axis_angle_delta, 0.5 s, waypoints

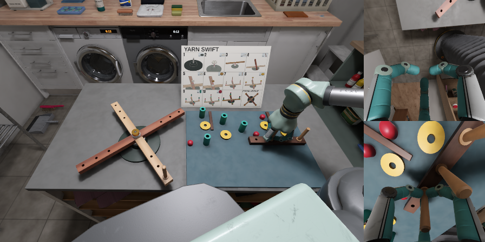R 319 -528 38, 0 0 -100, -93 37 0, 7, tips 0 -11 131, 10 6 132, -10 6 132. L 382 318 295, 0 0 -100, 3 -100 0, 22, tips 0 19 133, 17 -10 133, -16 -10 133. Base. Head -24 50. Camera 95 -32 628, 59 -26 -77, -40 -92 0

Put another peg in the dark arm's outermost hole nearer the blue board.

right position: 1.1 1.3 4.5; rotation: -0.19 -0.12 0.97 0.7; gripper: 0.0; thumb: 0.0 0.8 -0.6; index: -1.2 -0.7 -1.0; middle: 1.2 -0.7 -1.0
left position: 0.0 0.1 0.0; rotation: -0.65 -0.60 -0.47 0.1; gripper: 2.2; thumb: 0.0 0.1 0.0; index: 0.0 0.0 0.0; middle: 0.0 -0.1 0.0
base: 0.0 0.0 0.0
